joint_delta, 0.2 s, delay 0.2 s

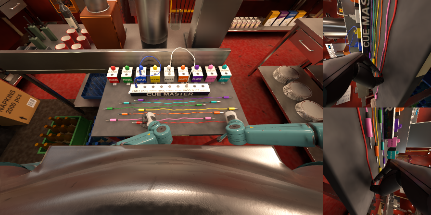R joints 51 64 -114 117 -13 -86 77, 317 -423 19, 5 -70 -72, 100 8 0, 2, tips 15 33 124, 16 58 126, 7 44 66. L joints 13 8 -70 97 -41 -110 41, 308 114 18, 3 70 -71, -100 4 0, 1, tips 15 -36 123, 16 -59 124, 7 -44 63. Torso joints 454. Base. Head 0 62. Camera 93 0 611, 47 0 -88, 0 -100 0

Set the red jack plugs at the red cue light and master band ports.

R583555584594643523437498t501505499i501495499m500500501 L535526598641568466428499t502494498i501507498m500499500 B500500500 E500499
